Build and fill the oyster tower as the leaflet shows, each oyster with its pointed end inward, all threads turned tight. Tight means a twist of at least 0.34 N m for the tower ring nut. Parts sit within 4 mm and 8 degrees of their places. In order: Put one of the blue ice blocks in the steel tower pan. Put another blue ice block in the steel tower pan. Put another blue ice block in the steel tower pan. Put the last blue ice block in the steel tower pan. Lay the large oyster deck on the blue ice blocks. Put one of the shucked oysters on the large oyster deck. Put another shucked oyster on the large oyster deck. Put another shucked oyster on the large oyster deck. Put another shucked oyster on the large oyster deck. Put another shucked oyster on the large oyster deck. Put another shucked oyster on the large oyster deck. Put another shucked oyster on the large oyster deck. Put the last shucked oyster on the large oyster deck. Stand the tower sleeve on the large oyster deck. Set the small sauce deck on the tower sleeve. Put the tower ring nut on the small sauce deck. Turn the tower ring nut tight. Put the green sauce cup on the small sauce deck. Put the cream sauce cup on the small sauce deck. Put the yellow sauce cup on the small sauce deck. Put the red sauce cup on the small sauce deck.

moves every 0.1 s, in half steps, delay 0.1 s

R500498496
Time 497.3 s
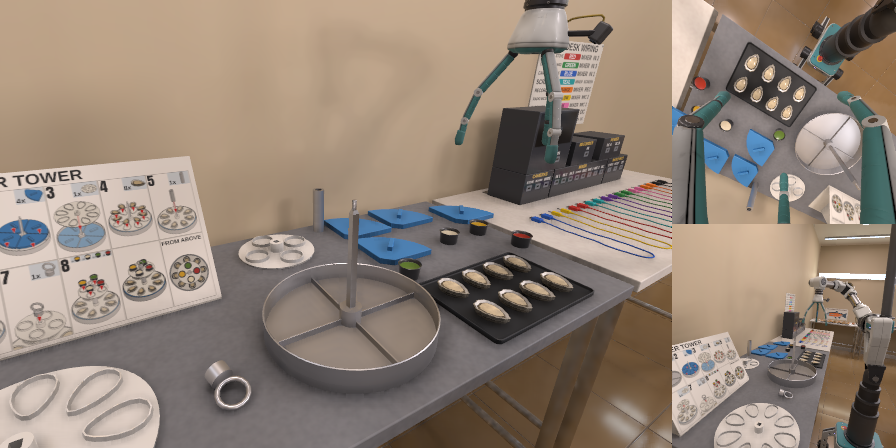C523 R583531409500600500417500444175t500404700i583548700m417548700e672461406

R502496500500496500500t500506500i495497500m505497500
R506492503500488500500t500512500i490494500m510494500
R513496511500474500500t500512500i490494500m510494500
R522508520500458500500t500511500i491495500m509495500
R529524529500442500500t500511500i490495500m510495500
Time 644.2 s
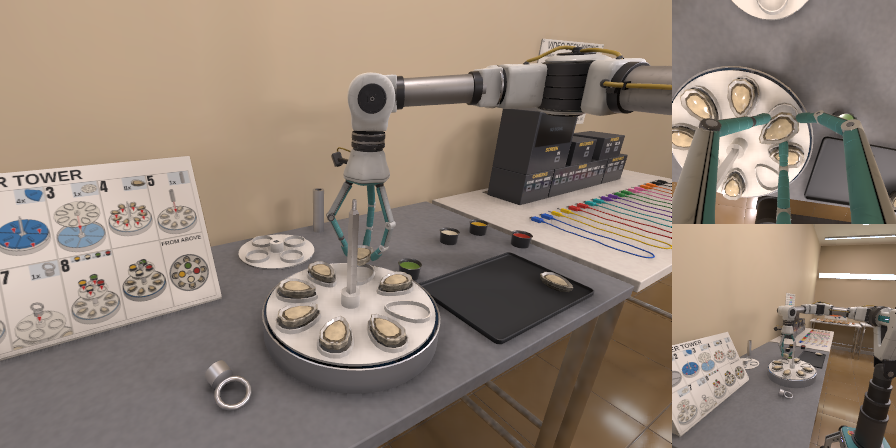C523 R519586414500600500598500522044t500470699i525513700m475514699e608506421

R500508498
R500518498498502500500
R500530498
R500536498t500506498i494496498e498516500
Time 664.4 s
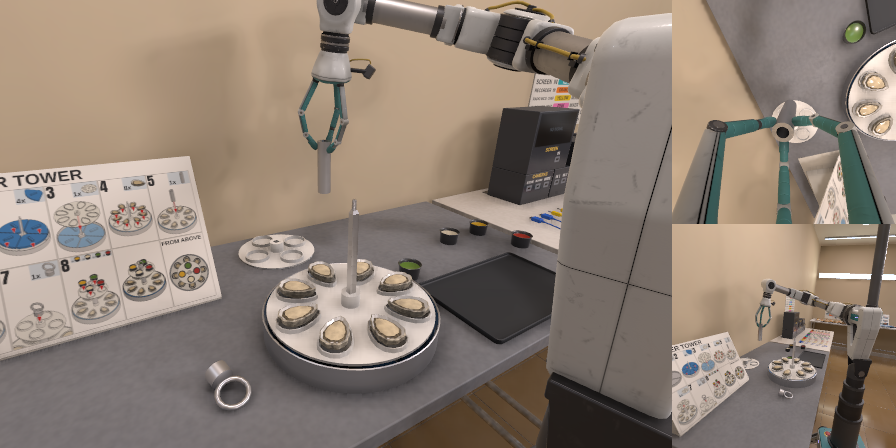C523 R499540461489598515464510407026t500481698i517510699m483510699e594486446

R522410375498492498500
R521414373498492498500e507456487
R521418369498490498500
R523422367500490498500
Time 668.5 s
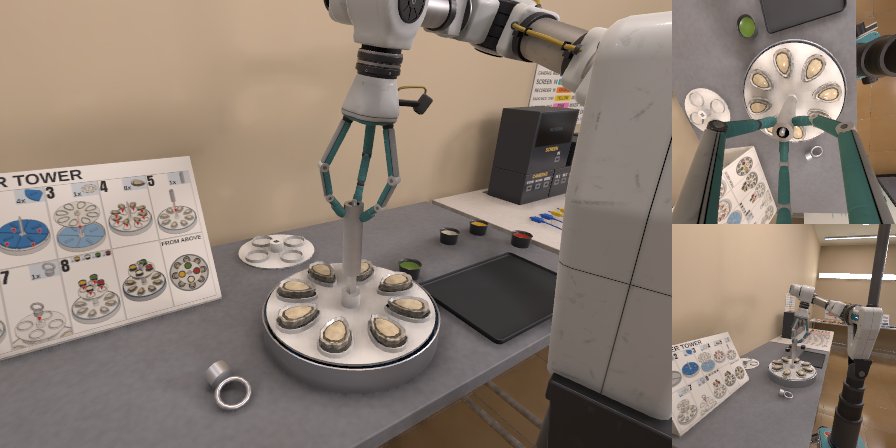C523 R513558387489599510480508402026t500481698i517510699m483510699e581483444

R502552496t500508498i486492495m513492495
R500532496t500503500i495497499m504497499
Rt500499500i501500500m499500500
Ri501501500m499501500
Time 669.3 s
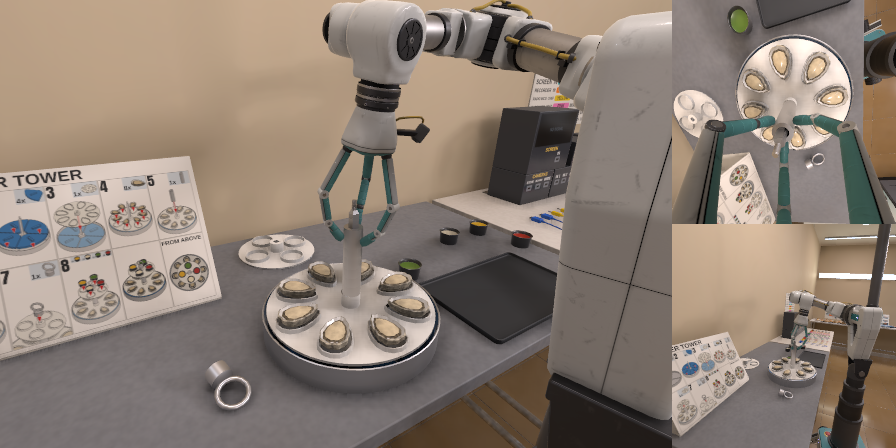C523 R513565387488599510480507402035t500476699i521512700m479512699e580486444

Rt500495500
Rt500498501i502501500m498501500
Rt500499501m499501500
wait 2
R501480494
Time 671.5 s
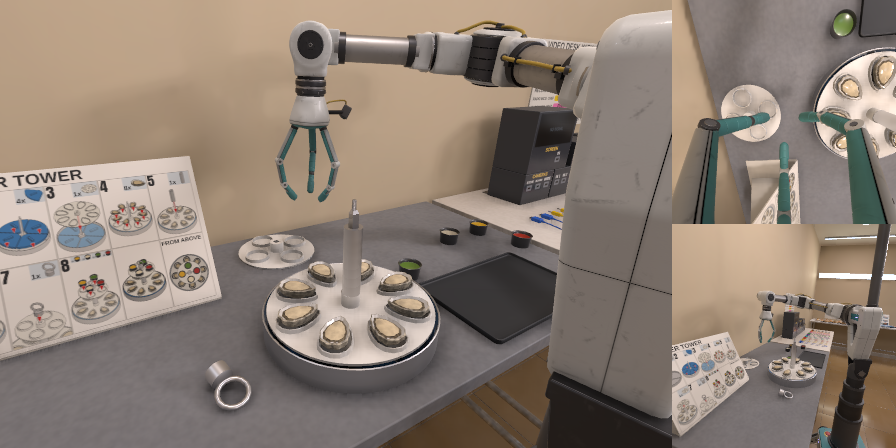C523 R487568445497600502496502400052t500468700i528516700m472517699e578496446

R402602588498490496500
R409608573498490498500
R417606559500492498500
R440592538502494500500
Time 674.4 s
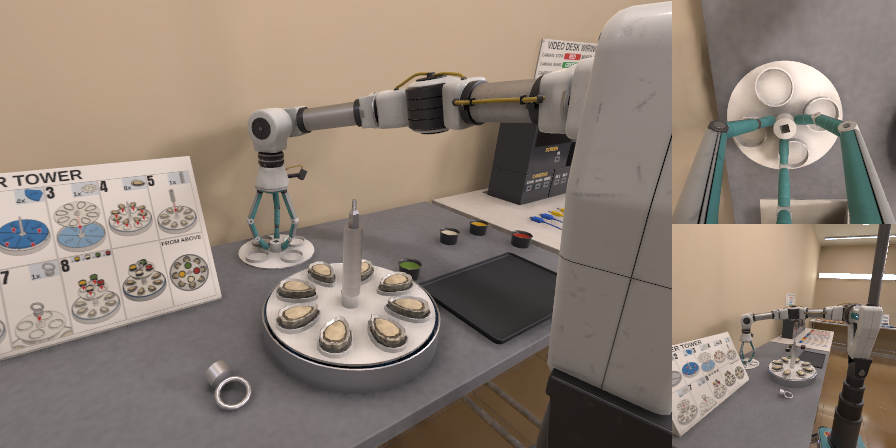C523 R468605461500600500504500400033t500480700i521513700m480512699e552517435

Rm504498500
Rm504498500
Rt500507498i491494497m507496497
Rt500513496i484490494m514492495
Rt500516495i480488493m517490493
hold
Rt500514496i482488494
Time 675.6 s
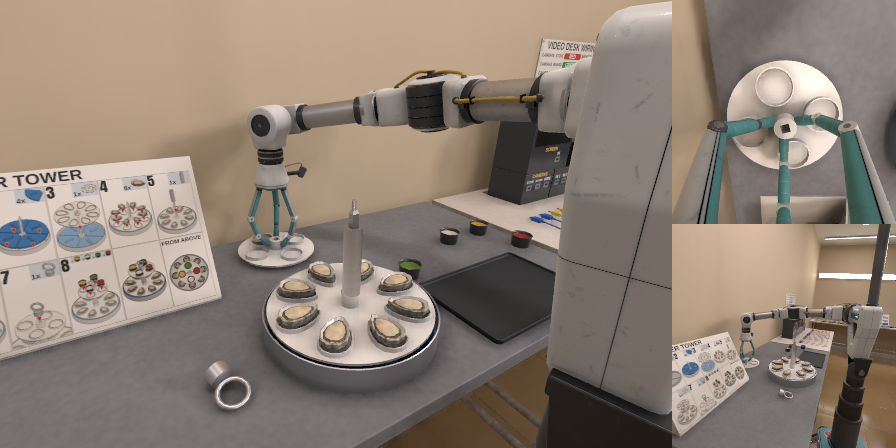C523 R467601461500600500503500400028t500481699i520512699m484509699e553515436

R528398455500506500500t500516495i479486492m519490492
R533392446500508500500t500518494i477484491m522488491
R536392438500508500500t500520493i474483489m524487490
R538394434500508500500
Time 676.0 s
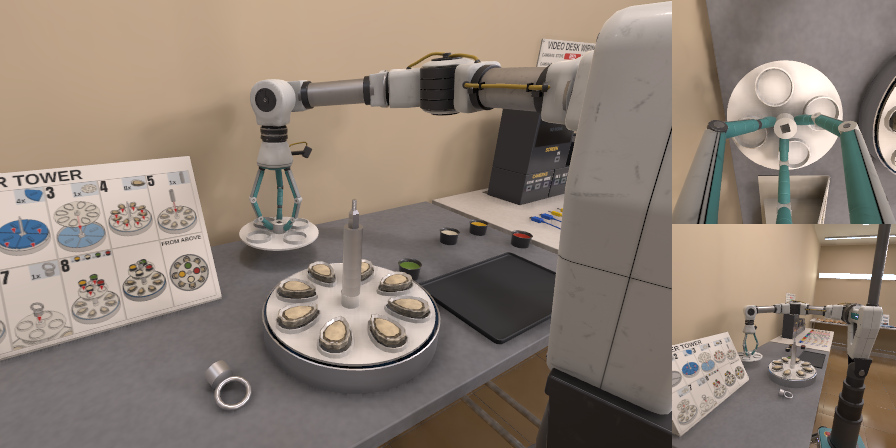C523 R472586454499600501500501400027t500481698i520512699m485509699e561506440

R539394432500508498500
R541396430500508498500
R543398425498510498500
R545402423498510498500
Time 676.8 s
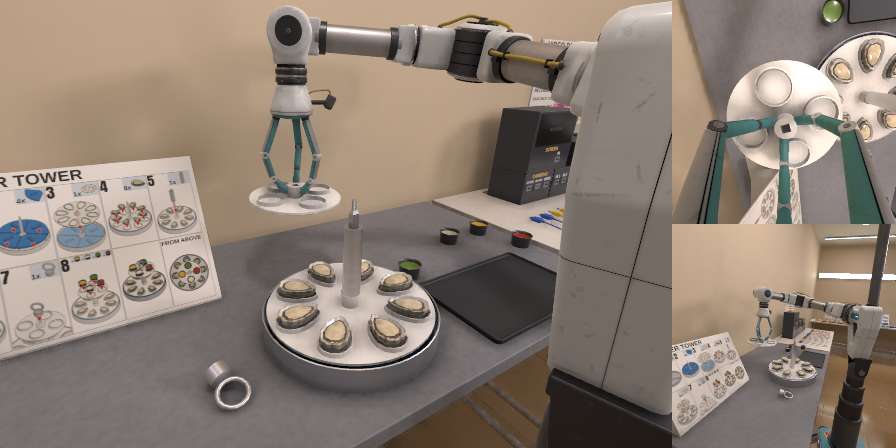C523 R485557432499600501490501401027t500481698i520512699m485509699e574491444

R550416413500510498500e530456499
R551420410498510498500e528456497
R553424408498508500500
R555430406498508500500
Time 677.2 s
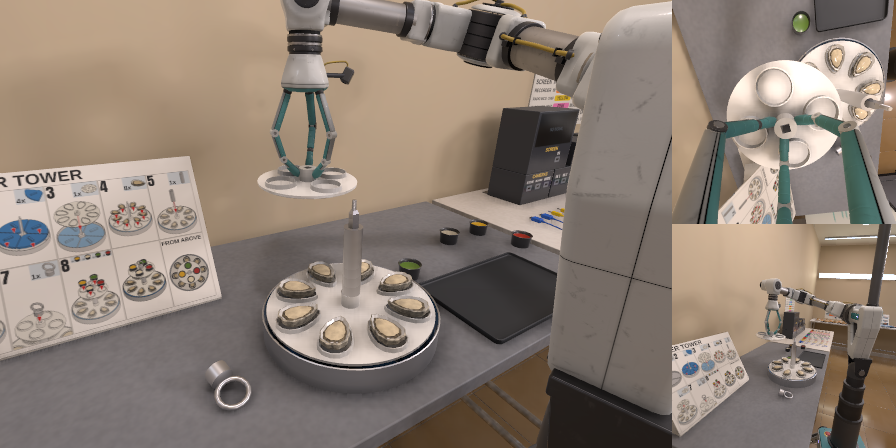C523 R493545419499600500485500401027t500481698i520512699m485509699e578484443

R558436402500508498500
R560444397500510498500
R560454396500510498500
R562470393
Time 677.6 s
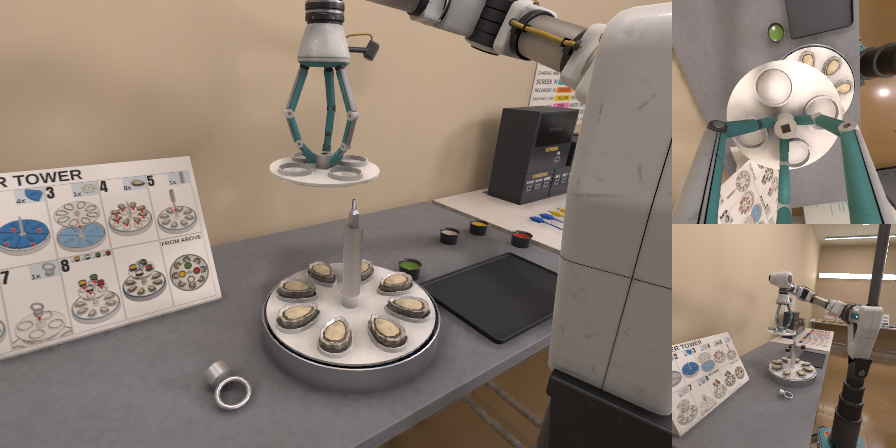C523 R502536404499600501480500402027t500481698i520512699m485509699e580479442

R560490397498506498500
R555510408498506500500
R541528430
R525534453500504500500
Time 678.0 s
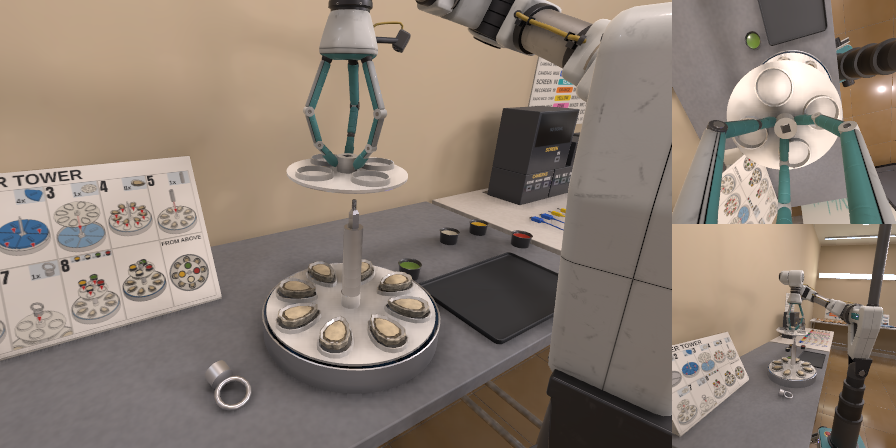C523 R511536390499600500477500403027t500481698i520512699m485509699e581477442

R513530473
R507518485500502498500
R503508492
hold
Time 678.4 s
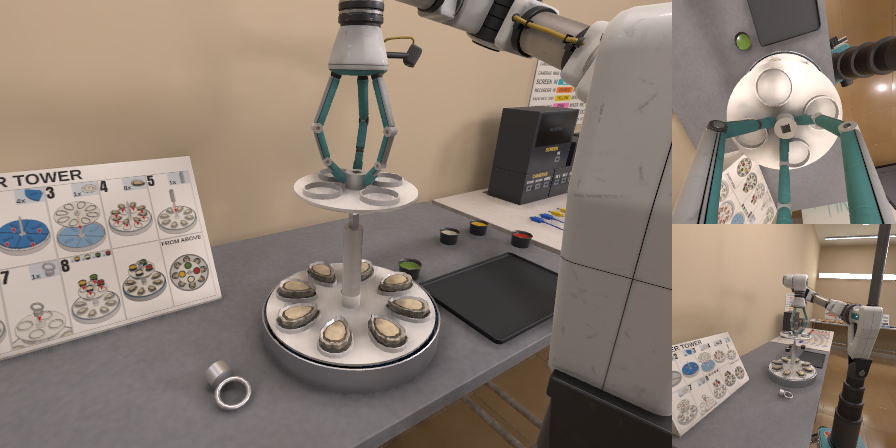C523 R512541387500600500476500403027t500481698i520512699m485509699e580479442

hold
hold
Rt501518494m523486490
hold
R500498496
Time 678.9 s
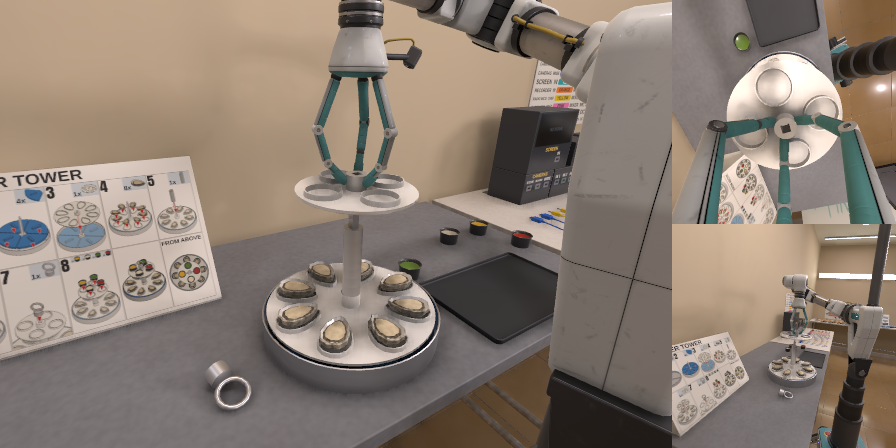C523 R513541387500600500475500403027t500481698i520512699m485509699e580479442

R496506498498498498500
R492516501496496498500
R492524501
R496526500496498498500
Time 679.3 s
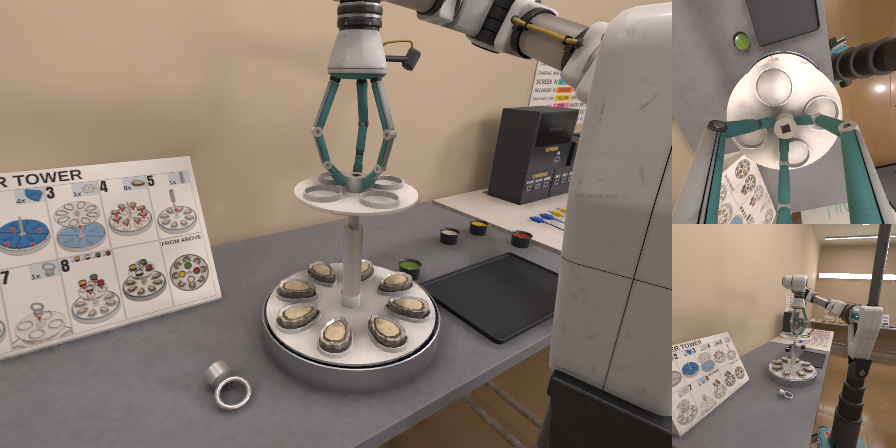C523 R512542387500600499476499403027t500481698i520512699m485509699e580481443

R500526498
R500524496
R500524496
R500524496
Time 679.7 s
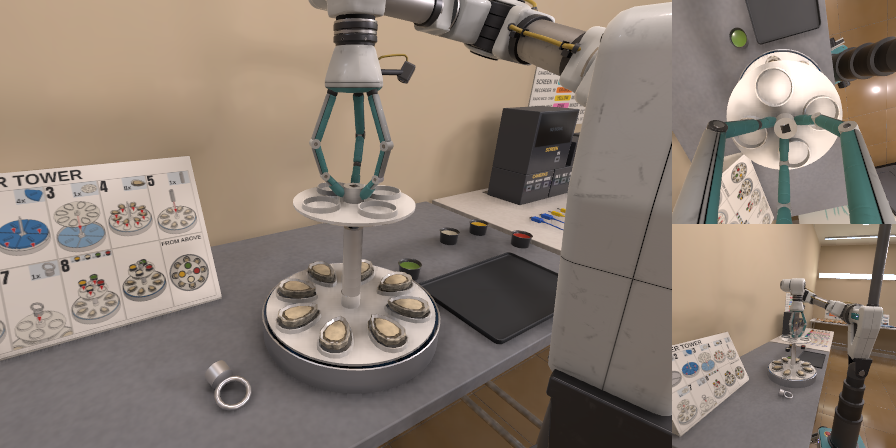C523 R512547387501600497477498403027t500481698i520512699m485509699e580483444

R500524496
R500524498
R500526498
R500526496
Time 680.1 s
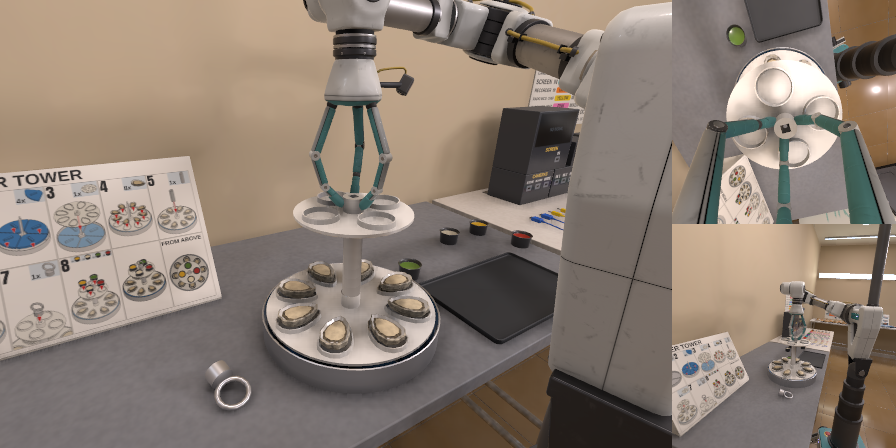C523 R512551388501600497477498403027t500481698i520512699m485509699e580485444

R500524496
R500520496t501514496i480487492m518490493e506508503
R500512496t500505499i493495498m506497498e506502501
R500506496t500499500i501500500m499500500
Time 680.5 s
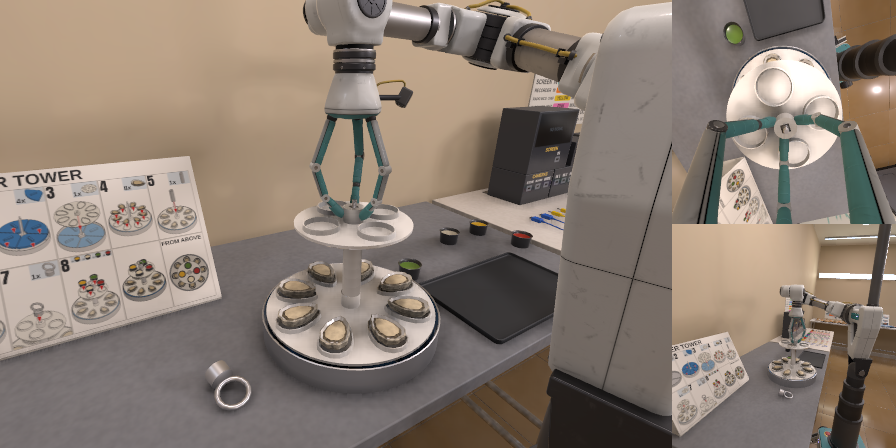C523 R512555388501600497477498403028t500481699i520512699m485509699e580487444

Rt500499500i501501500m499501500
Rt500499500i501501500m498501500
Rt500498500i501501500m498501500
Rt500494500i504503500m494503500
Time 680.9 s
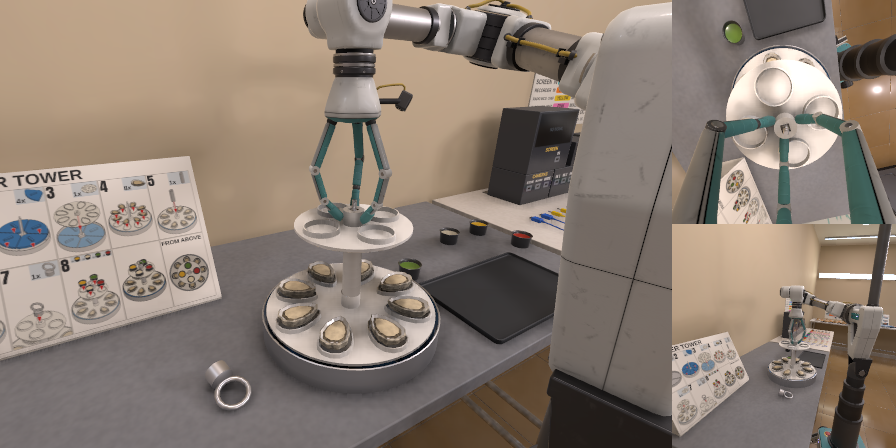C523 R512556387501600497477498403032t500478699i522513700m483510699e580486444

Rt500493500i505503500m493504500
Ri503501500m494504501
hold
Rt500499501i499499500
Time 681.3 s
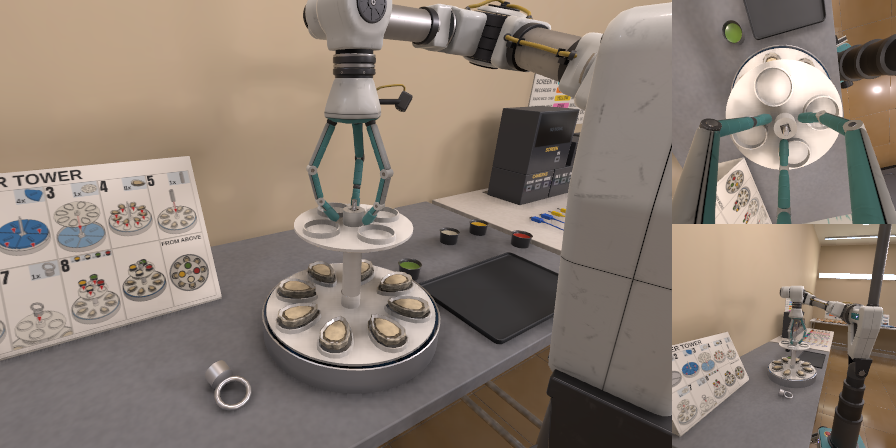C523 R512556387501600497477498403046t500471699i527515700m476514699e580486444

Rm498501500
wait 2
R500482496m498501501
R498466496
R487456495
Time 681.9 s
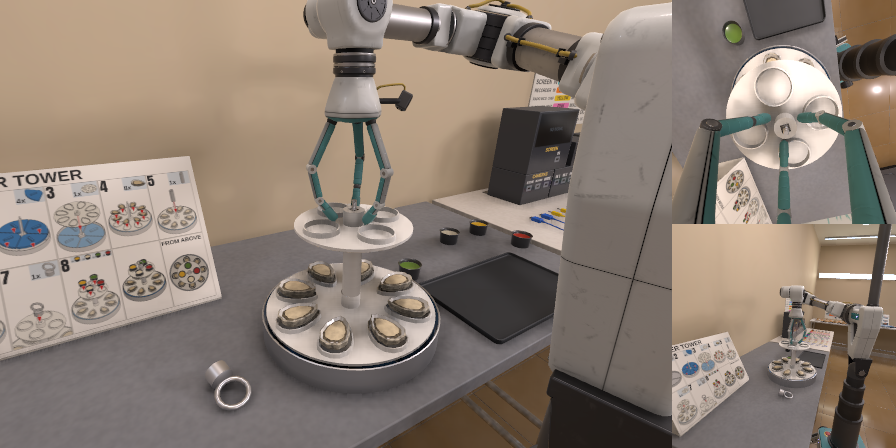C523 R511554387501600497477498403047t500470700i526515700m474515700e580486444

R473456491
R442464482m501500500
R411476471
R385492455502496500500
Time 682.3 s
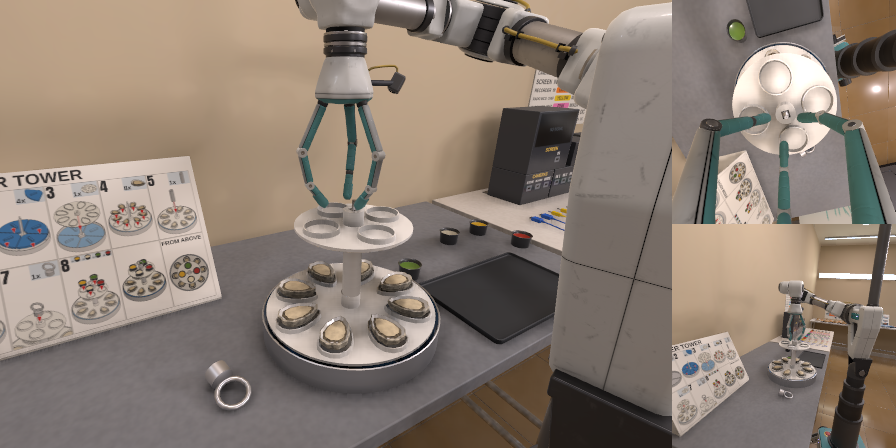C523 R505549386501600497477498403047t500470700i526515700m474515700e573483442

R369508441502490502500t500504500i497498500m503498500
R368528429502476502500t500506500i492496500m505497500
R375546418500462504500t500506500i495497500m505497500
R393568410500450504500t500506500i495497500m505497500
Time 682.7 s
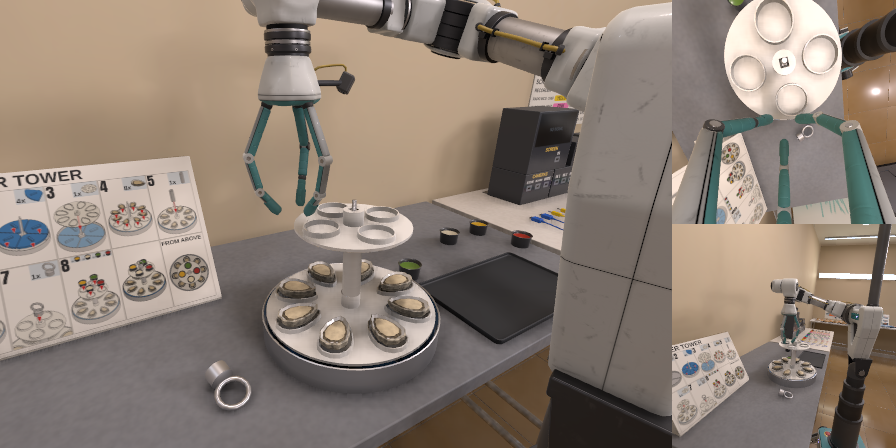C523 R485552376502600498487498401035t500476700i520512700m478513700e553483432

R410586404500442504500t500502499i498499499m503498499
R432602406502438504500t500507498i491495497m509494497
R453616410502436504500t500502500i498499500m502498500
R472630418502436504500t500505499i494497499m506496498
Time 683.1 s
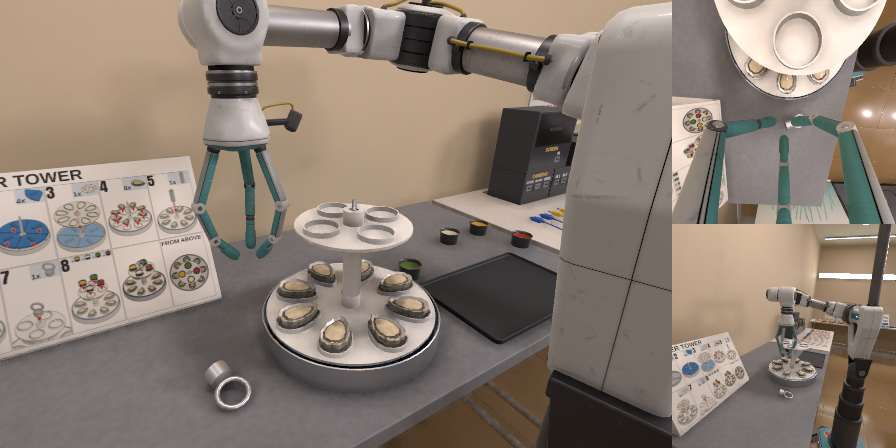C523 R473566363501600499518499402021t500483699i514508698m486508698e537491423

R487638429502436504500t500498501i503502502m498502501
R496638444500442502500
R502628460500450502500
R503606474500462502500
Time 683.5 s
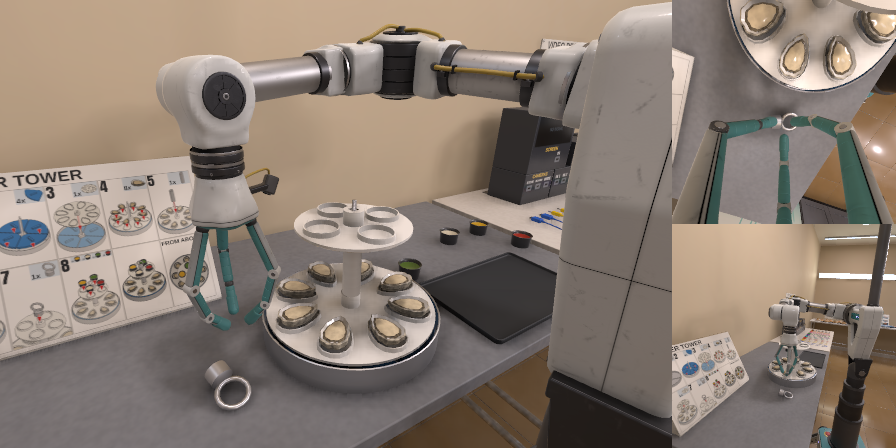C523 R471587353501600500548500412025t500481699i516510700m484510699e531503418

R503580486500474502500
R501550492500484502500
hold
R500510496
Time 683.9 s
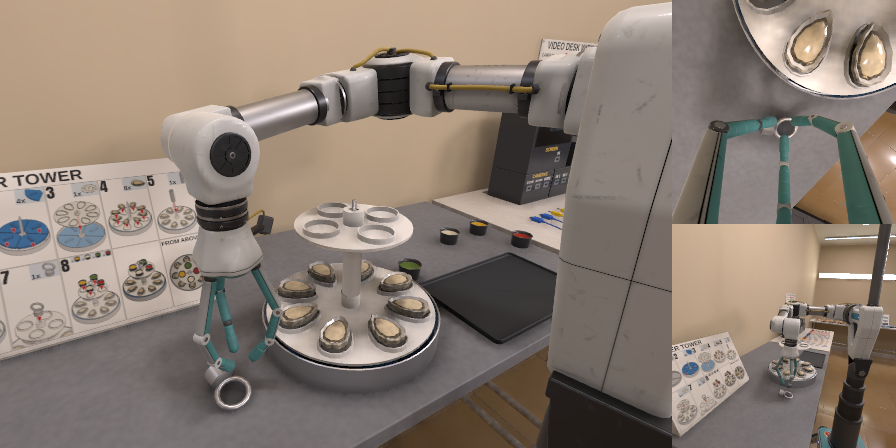C523 R471598352500600500558500418025t500481699i516510700m484510699e530509417

hold
hold
hold
R504504496502508500500
R506510495500518500500e500500500
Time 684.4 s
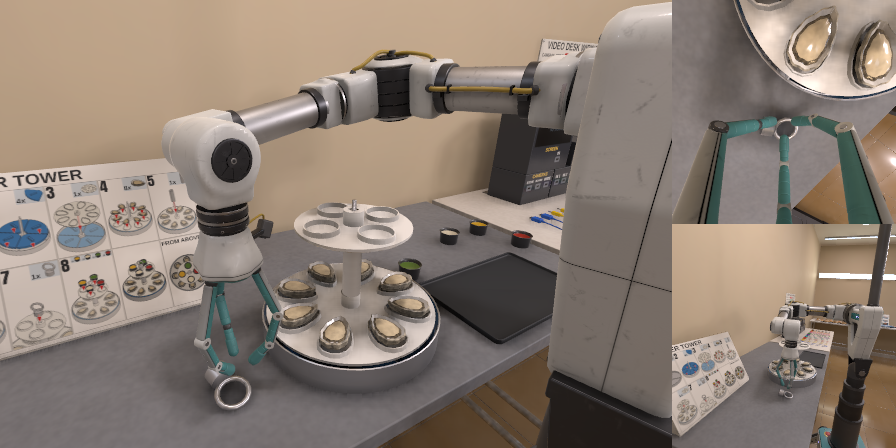C523 R471598352500600500558500419025t500481699i516510700m484510699e530509417

R507518493500526500500
R509526493500530500500
R509538493500526500500
R505546493500518500500
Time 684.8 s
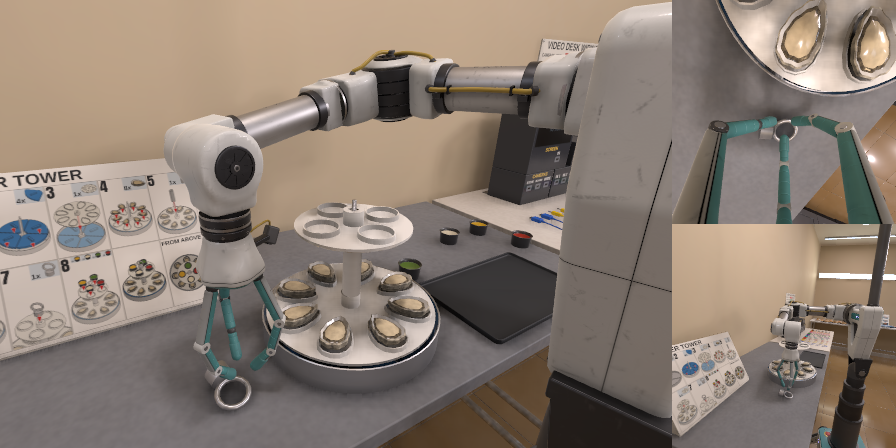C523 R473601351500600500547500412025t500481699i516510700m484510699e529510417

R504546496
R502542498
hold
R500514498
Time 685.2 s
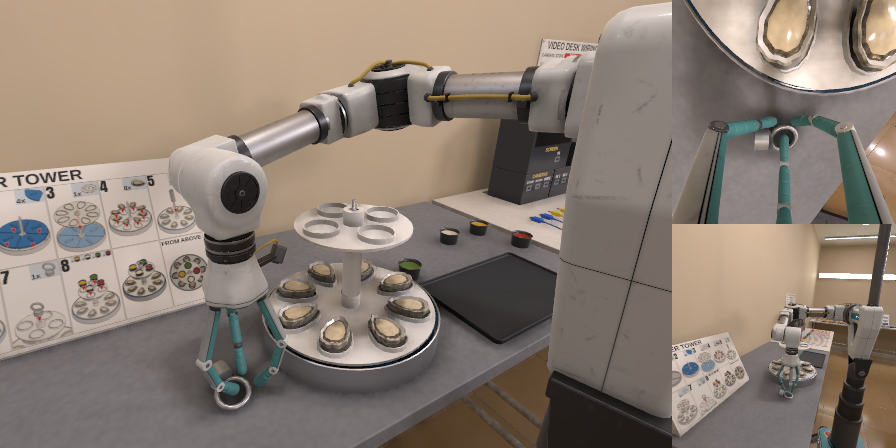C523 R473608351500600500542500409025t500481699i517510700m484510699e529514416

hold
Rt500505500i496498500m503498500
hold
Rt500505500m503498500
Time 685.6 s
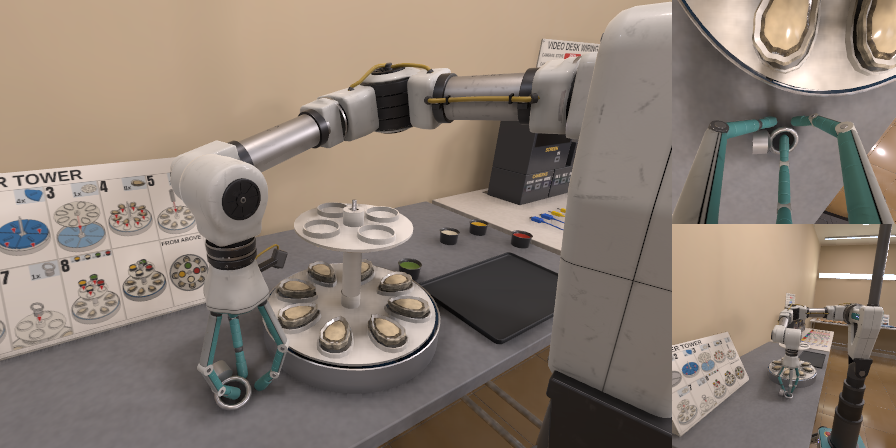C523 R473609351500600500542500409023t500483700i516510699m485509699e529514416

Rt500505500i496497500m503498500
Rt500505500i496497500m503498500
Rt500505500i496497500m503498500
Rt500505500i496497500m503498500
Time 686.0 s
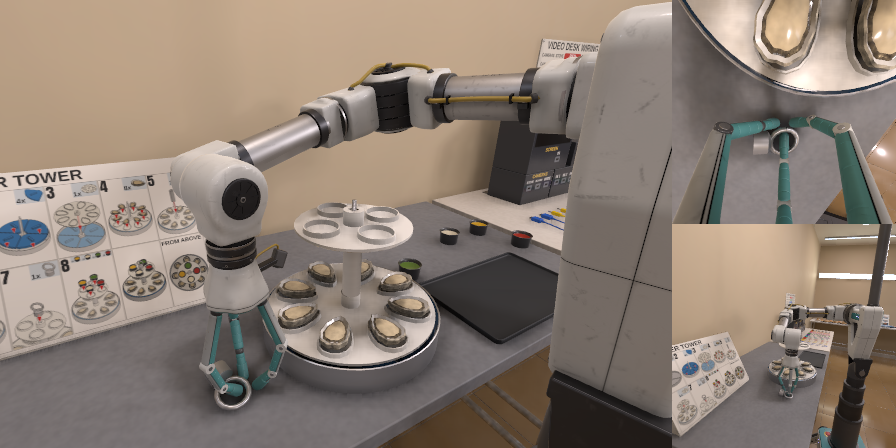C523 R473609351500600500542500409014t500487700i512507699m489507699e529514416

Ri496498500m503498500
Rt500503499i497498499m502499499
Rt500507497i491495496m508495496
Rt500512495i485492493m514492493
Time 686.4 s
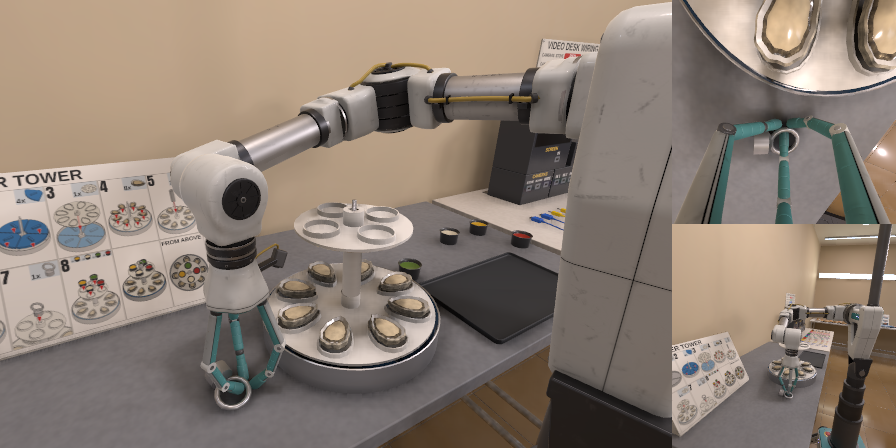C523 R473609351500600500542501409008t500490699i510505699m491505699e529514416

Rt500512495i485492493m516491493
R500496496t500510497i488494495m512493495
R502488496t500509497
R500476498t500496502i504502503m494503503
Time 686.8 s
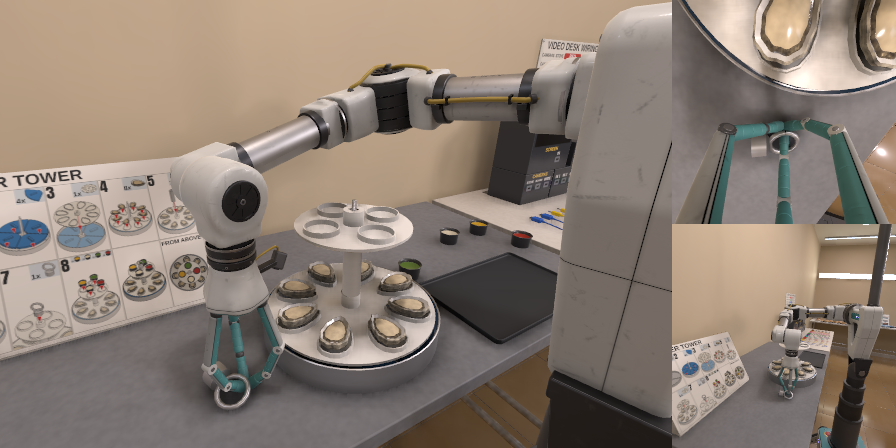C523 R473609351500600500542500409000t500495697i504502696m496502697e529514416

R500468498t500498501i501501501m499500501
R500462498t500504499i494496498m507496498
R502460498t500499500i500500501m501500500
R502458498t500504499i494497498m506497498
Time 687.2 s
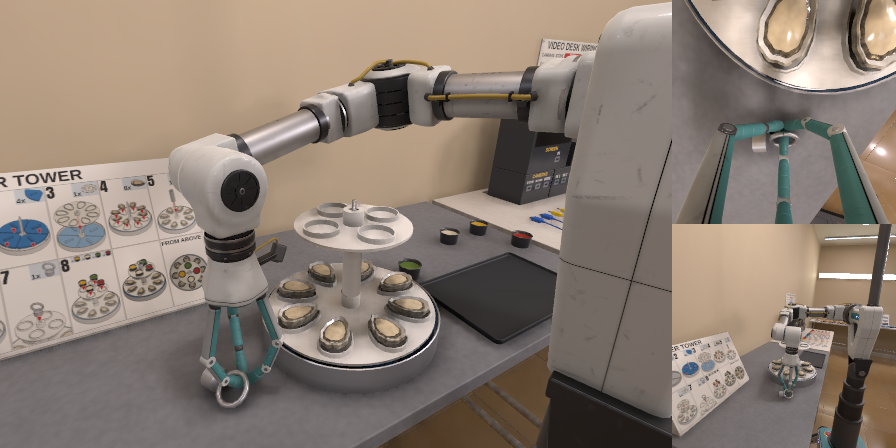C523 R473605351499600500542500409000t500494698i505503698m495503698e529511417

R502458498t500509497i488493495m512494495
R500460498t500499500i499500500m501500500
R498464498t500497501i503502501m498502501
R496470498
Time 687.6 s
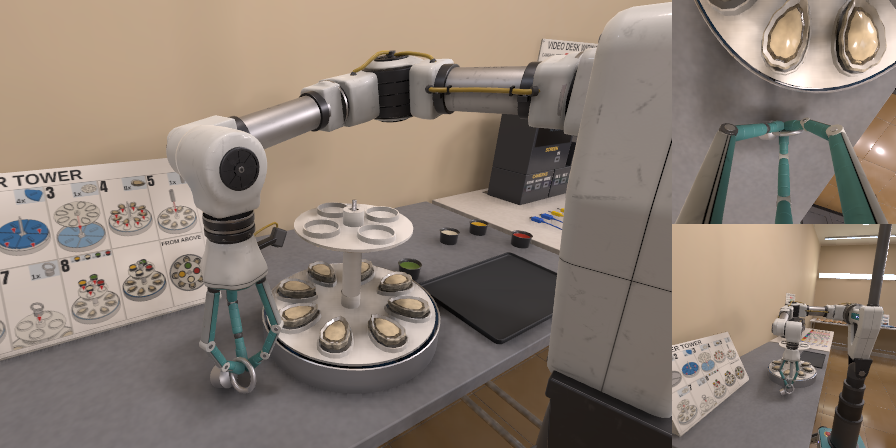C523 R473599351499600500542500409000t500493698i505503698m494503699e530508417

R494478501
R492488503
R488496505
R487504507
